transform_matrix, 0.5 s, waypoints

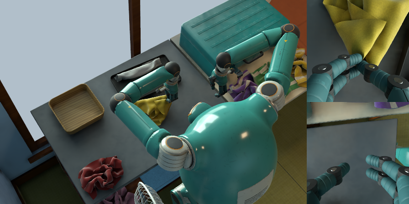R 300 -218 903, -2 1 -100, -100 1 2, 24, tips 0 -21 145, 12 21 147, -12 20 147. L 402 -14 860, -2 0 -100, 100 -1 -2, 0, tips 0 6 145, 12 -2 146, -12 -3 147. Base. Camera -393 620 2466, 43 -29 -85, -53 -85 2
right matrix: -0.009 -1.000 -0.021 0.300 -1.000 0.009 0.007 -0.218 -0.007 0.021 -1.000 0.903; gripper: 0.024; thumb: 0.000 -0.021 0.145; index: 0.012 0.021 0.147; middle: -0.012 0.020 0.147
left matrix: 0.015 1.000 -0.019 0.402 1.000 -0.015 0.001 -0.014 0.001 -0.019 -1.000 0.860; gripper: 0.000; thumb: 0.000 0.006 0.145; index: 0.012 -0.002 0.146; middle: -0.012 -0.003 0.147
base: 0.000 0.000 0.000

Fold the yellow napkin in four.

right matrix: -0.010 -1.000 -0.022 0.299 -1.000 0.009 0.007 -0.219 -0.007 0.022 -1.000 0.903; middle: -0.012 0.020 0.146
left matrix: 0.015 1.000 -0.015 0.401 1.000 -0.015 -0.001 -0.049 -0.002 -0.015 -1.000 0.834; thumb: 0.000 -0.019 0.130; index: 0.012 0.018 0.135; middle: -0.012 0.018 0.135
